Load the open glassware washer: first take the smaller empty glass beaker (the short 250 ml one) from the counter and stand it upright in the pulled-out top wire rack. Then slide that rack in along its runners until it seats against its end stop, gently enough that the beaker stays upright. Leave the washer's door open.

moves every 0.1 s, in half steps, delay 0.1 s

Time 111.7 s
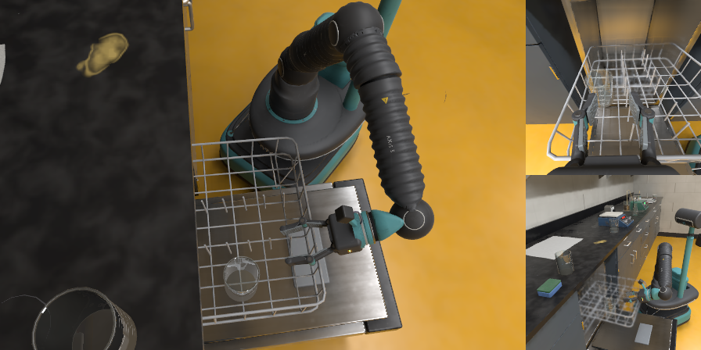C562 R531696321407534487486500599042e558647416

R575500582
R572506579500502498486
R555532564
R534556547
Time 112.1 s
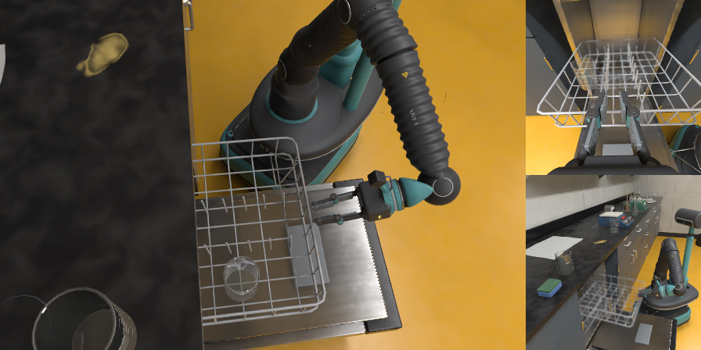C562 R546698337407534487486501599020e562643426

R512556526
R500540508
R496522501
hold
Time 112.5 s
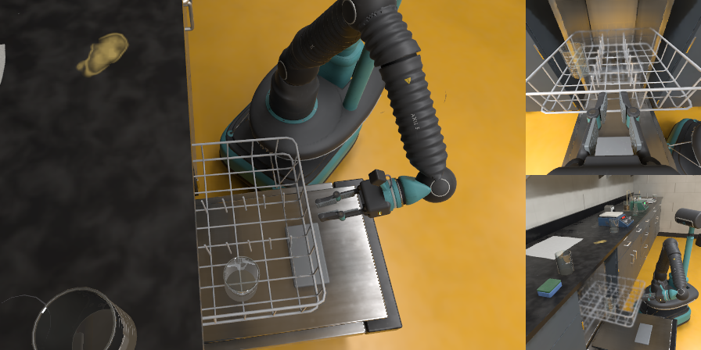C562 R547707340407534487487500599020e564644425

R498500500
hold
hold
R496500501
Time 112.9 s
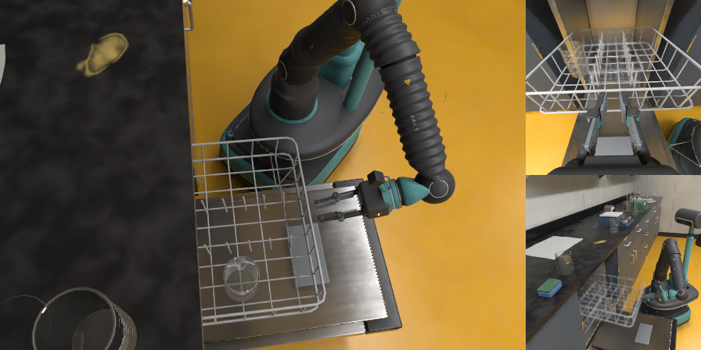C562 R547707340407534488487500599020e564644425

R490500500
R482500498
R476500498
R472500497
